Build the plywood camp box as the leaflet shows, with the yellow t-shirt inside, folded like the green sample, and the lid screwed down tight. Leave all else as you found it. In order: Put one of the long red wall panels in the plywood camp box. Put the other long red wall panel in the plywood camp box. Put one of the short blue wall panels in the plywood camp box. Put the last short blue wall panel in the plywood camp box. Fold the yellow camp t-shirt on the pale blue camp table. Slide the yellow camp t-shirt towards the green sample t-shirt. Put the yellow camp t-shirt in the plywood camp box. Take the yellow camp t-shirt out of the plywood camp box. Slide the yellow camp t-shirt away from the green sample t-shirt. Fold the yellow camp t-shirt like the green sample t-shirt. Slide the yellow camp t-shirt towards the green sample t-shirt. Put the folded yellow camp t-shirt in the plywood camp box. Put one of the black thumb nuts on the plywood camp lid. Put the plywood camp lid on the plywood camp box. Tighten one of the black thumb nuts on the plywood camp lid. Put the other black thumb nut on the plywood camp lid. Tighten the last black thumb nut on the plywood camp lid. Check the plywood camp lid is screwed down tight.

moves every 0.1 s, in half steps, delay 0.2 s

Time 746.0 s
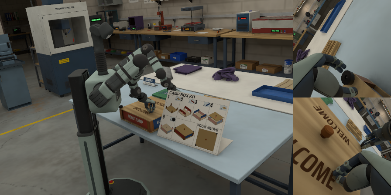C520 R489677665500600500586500551000t509535601i519539604m504542605r491535551e482579612 L542675683501600500410501457046t513490604i520432606m506431605r492466555e492581711

hold
L498500500t500497500i500503500m500503500
L500502500t500495500i500505500m500505500
Lt500495500m500505500
Lt500495500i500505500m500505500
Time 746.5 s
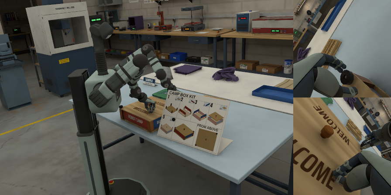C520 R489677665500600500586500551000t509535601i519539604m504542605r491535551e482579612 L542675683501600500410501456044t513489604i520433606m506433605r492466555e493581709

Lt500496500i500506500m500505500
Lt500496500i500506500m500505500
Lt500496500i500506500m500506500
Lt500496500i500506500m500506500
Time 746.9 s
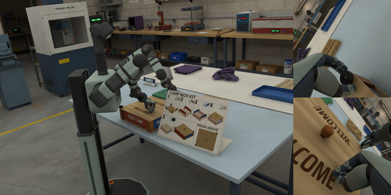C520 R489677665500600500586500551000t509535601i519539604m504542605r491535551e482579612 L542676683501600500410501456031t513483604i520440606m506439605r492466555e493582709

Lt500501500i500506500m500506500
Lt500499500i500502500m500501500
Lt501490498i499505498m499504498
Lt502479494i499509496m499508496r500500497
Lt502473491i498513495m499512494
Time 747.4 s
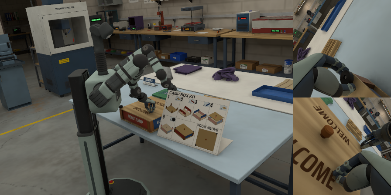C520 R489677665500600500586500551000t509535601i519539604m504542605r491535551e482579612 L542676683501600500410501456025t513482605i520445606m506445606r492466555e493582710

Lt502475492m500511495
L498498500500506500500i498513496m500512495r500500498
L498498500500538500500r500500498e494500549
L498498500500574500500r500500498
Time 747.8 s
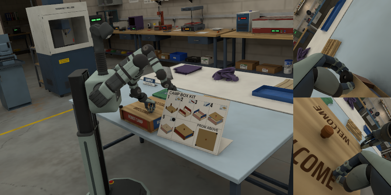C520 R489677665500600500586500551000t509535601i519539604m504542605r491535551e482579612 L542676683501600500410501456021t513479604i520445605m505445605r492466552e493582709

L498498498500592500500
L498498498500592500500r500500498
L498498498500594500500
L498498498500594500500
